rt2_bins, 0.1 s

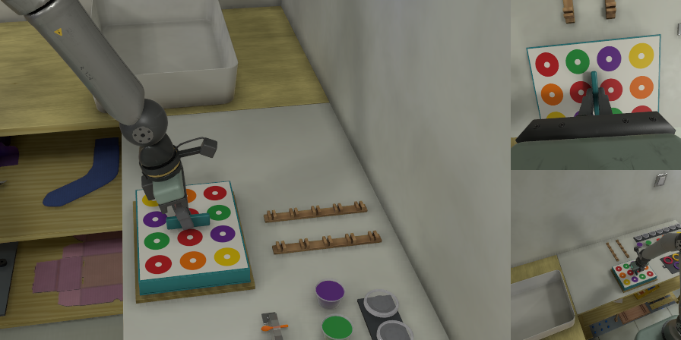R 500 -16 62, 25 0 -97, 0 -100 0, 9. Camera 471 -909 843, 14 79 -60, 99 -17 1

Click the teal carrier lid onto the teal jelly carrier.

0 128 128 128 128 128 128 172
